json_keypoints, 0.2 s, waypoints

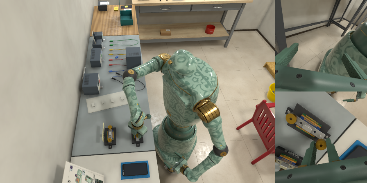R 472 107 943, -1 0 -100, -44 90 1, 25. L 238 224 565, 21 -91 -34, -96 -25 7, 110. Base. Camera 724 615 2029, -29 -58 -76, -90 44 1
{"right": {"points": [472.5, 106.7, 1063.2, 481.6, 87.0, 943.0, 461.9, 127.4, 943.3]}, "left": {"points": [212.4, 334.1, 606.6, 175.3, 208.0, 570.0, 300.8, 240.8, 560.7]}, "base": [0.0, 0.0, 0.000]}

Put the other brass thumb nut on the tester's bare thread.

{"right": {"points": [471.5, 107.7, 1055.7, 475.5, 98.8, 935.7, 466.7, 116.7, 935.7]}, "left": {"points": [212.3, 334.1, 606.7, 175.3, 208.0, 570.0, 300.7, 240.8, 560.8]}}
